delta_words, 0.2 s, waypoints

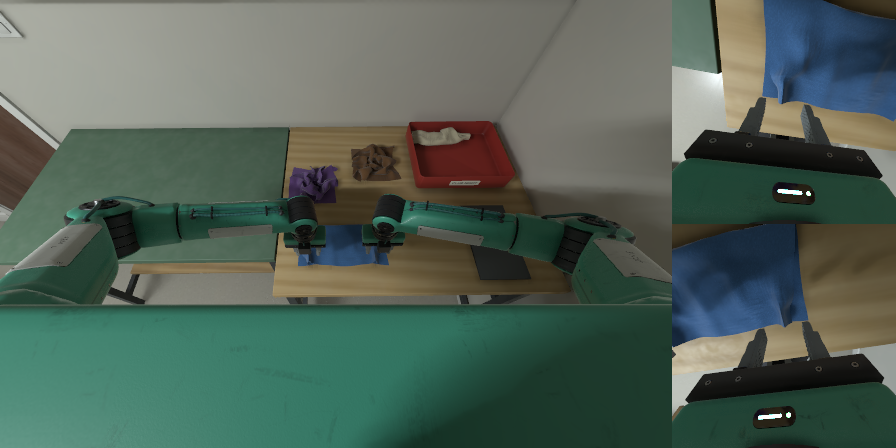R 128 736 333, 1 100 0, 100 -1 1, 50. L -85 740 328, -1 100 0, 100 1 1, 50. Base. Head 0 60. Camera 816, 0 87 50, 100 0 0

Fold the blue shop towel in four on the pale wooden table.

R right 6 down 5 L left 1 up 5 near 1 B500500500 E500500
